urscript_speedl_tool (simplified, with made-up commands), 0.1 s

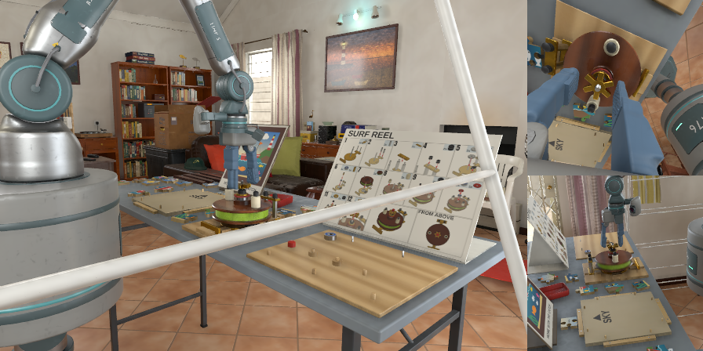R -75 184 980, -1 100 -1, -71 -1 -70, 56. Base. Camera 1111, 0 16 99, 100 -1 0

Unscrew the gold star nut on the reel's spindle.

speedl(in_tool([-0.050, -0.004, -0.004, 0.01, 0.00, 2.24]), a=5)
rq_move(97)
set_base([0.000, 0.000, 0.00])
